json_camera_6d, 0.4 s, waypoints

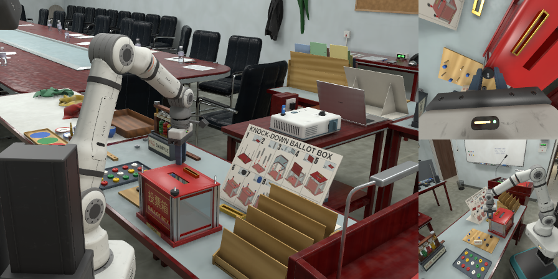R -99 70 1562, -2 94 33, -33 30 -90, 26. Base. Camera 755, 2 -95 -32
{"arm": {"position": [-0.099, 0.070, 1.562], "rotation": [0.945, 0.125, -0.302, -0.326, 0.304, -0.895], "gripper": 0.026}, "base": [0.000, 0.000, 0.000]}

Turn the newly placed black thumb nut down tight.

{"arm": {"position": [-0.099, 0.070, 1.561], "rotation": [0.333, 0.311, -0.890, -0.943, 0.091, -0.321], "gripper": 0.000}, "base": [0.001, 0.000, 0.000]}
